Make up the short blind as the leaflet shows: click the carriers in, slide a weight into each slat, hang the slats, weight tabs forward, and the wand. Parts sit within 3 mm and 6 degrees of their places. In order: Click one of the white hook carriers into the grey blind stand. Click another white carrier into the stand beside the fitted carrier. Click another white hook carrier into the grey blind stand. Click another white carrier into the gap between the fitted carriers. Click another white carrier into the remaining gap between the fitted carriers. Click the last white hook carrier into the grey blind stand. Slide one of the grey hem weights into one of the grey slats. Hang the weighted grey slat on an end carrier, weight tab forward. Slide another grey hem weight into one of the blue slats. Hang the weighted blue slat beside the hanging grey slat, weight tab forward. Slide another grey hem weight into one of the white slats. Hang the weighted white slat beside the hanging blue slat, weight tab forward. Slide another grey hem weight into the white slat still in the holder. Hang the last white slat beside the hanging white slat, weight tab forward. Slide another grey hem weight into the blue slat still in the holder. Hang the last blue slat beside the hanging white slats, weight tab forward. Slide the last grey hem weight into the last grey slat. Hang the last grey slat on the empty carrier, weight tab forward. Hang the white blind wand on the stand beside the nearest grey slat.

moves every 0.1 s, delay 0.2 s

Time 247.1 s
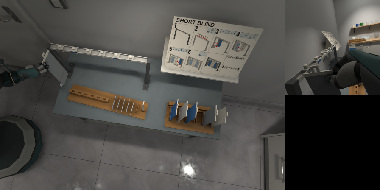C575 R377742354538555575593476471000t515543624i521552625m505553625e263681287

R530524507503502502500
R523525516505501504500
R513523522506500506500
R504520524506500506500
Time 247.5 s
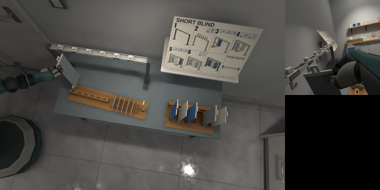C575 R391751355540553575592479466000t515543624i521552625m505553625e272697290

R500514520505500505500
R499509514503500503500
R499505507
hold
